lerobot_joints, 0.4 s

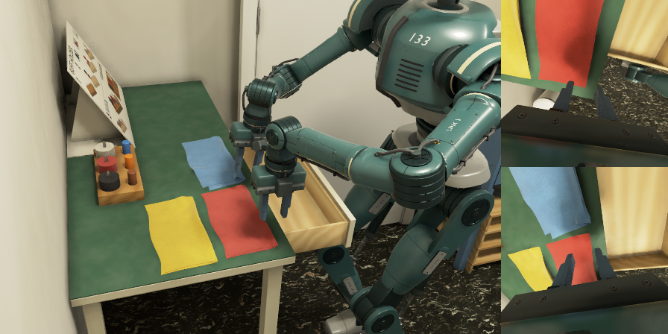R joints 45 20 -54 102 42 -106 -32, 453 -80 857, 15 0 -99, -99 1 -15, 38. L joints 77 34 -93 101 -104 81 -23, 450 117 860, 4 -1 -100, -100 1 -4, 40. Torso joints 399. Base. Camera 798 952 1583, -27 -79 -55, -95 30 4
{"right_j1.pos": 44.7, "right_j2.pos": 20.2, "right_j3.pos": -54.3, "right_j4.pos": 101.8, "right_j5.pos": 41.7, "right_j6.pos": -105.7, "right_j7.pos": -31.7, "right_grip.pos": 35, "left_j1.pos": 77.3, "left_j2.pos": 34.0, "left_j3.pos": -93.3, "left_j4.pos": 100.6, "left_j5.pos": -104.5, "left_j6.pos": 80.5, "left_j7.pos": -22.6, "left_grip.pos": 36, "t1.pos": 399.5, "forward.pos": 0.0, "left.pos": 0.0, "turn_left.pos": 0.0}

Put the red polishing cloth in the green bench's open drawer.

{"right_j1.pos": 45.0, "right_j2.pos": 16.3, "right_j3.pos": -55.3, "right_j4.pos": 92.5, "right_j5.pos": 43.5, "right_j6.pos": -103.9, "right_j7.pos": -34.7, "right_grip.pos": 35, "left_j1.pos": 74.3, "left_j2.pos": 32.2, "left_j3.pos": -94.8, "left_j4.pos": 97.3, "left_j5.pos": -107.2, "left_j6.pos": 77.5, "left_j7.pos": -22.6, "left_grip.pos": 36, "t1.pos": 399.5, "forward.pos": 0.0, "left.pos": 0.0, "turn_left.pos": 0.0}
